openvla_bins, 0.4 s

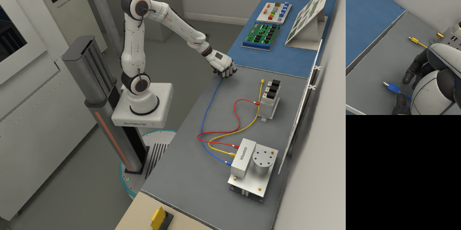R 309 -242 1435, 22 56 80, 87 26 -42, 11, tips 24 44 155, 25 90 157, 9 61 105, -14 57 94, -30 55 84. Base. Camera 977, -16 -65 -74

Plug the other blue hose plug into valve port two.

133 130 139 128 128 128 20 128 128 128 128 128 128 128 128 128 128 128 128 128 128 128 128 128 128
